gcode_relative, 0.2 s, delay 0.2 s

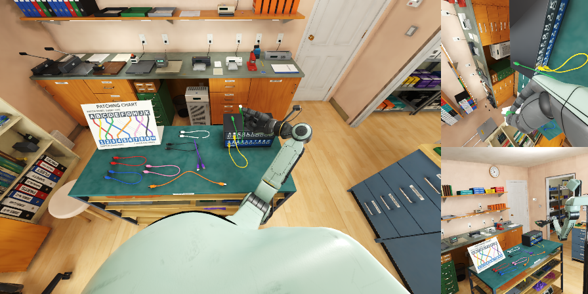R 511 -413 1239, 77 54 34, 47 -12 -87, 0, tips 22 44 149, 21 70 150, 8 54 76, -14 52 68. Base. Head -31 52. Camera 95 -38 1676, 53 -32 -79, -51 -86 0

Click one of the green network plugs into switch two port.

G91 G1 X-19.5 Y-8.5 Z-41.1 A1.0 B3.1 C-0.7 S0.4
M100 (thumb) -2.2 0.3 -0.1
